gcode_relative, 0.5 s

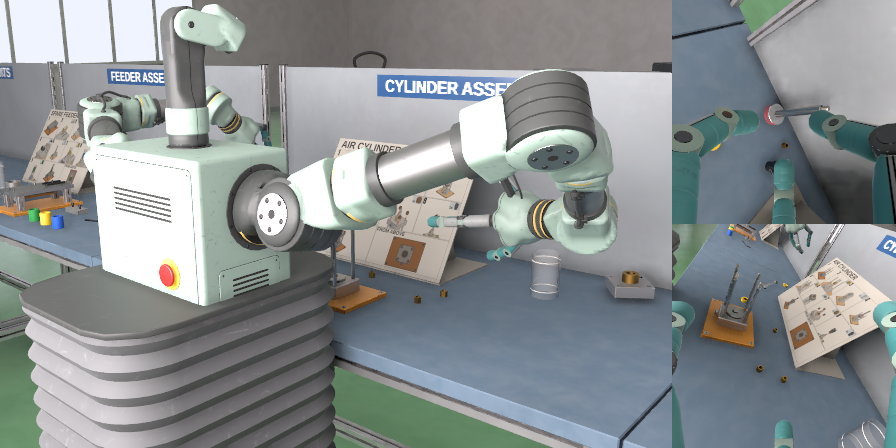R 390 -281 214, 27 95 -17, 96 -28 -4, 142, tips 0 -82 147, 71 41 147, -71 41 147. L 648 532 214, 78 13 -62, 61 10 79, 46, tips 0 31 146, 27 -15 147, -27 -15 147. Base. Camera -643 -917 504, 71 66 -24, 67 -74 -2

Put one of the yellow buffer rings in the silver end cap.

T2 G91 G1 X0.3 Y-0.2 Z-110.7 A0.0 B0.0 C0.0 S46.2
